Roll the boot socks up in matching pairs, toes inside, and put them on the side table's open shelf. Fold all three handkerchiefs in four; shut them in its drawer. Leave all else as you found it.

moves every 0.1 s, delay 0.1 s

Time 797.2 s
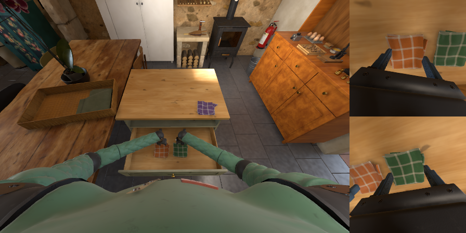C555 R521779360500600509600499503081e603671275 L470779360501600510595502470081e385662285 E500555

R522458491501485499500e541484500 L522458491501513502500
R523457493500484498496e540481504 L523458493500513501496
R524456495500484498500e539479506 L525457494500513501500
R524456495500484499496e538477506 L525456495500513502496
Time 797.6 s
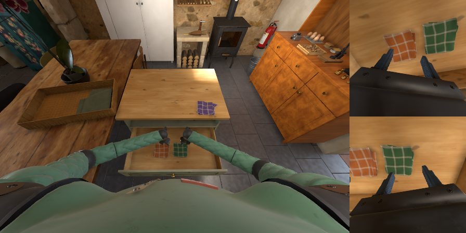C555 R531761356500599511597497526073e622663274 L480761357500599511587505452073e381658289 E500555

R524457495499485499500e535476507 L524457494499514502500
R524456496500484498496 L525456496499514501497
R524458496500484498500 L525459496500513501500
R524458497500484498500 L527458497500513501497
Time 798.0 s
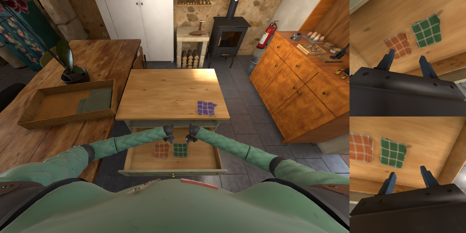C555 R539746354500599511589495545065e634656275 L489746355500599511577507437066e381655294 E500555

R524458500499484498500 L528458499500514502500
R523460501499484498495 L528460501500514502497
R523460503500484498500 L530461502500514501500e518490529
R523462503500484498500 L531461503499513501500
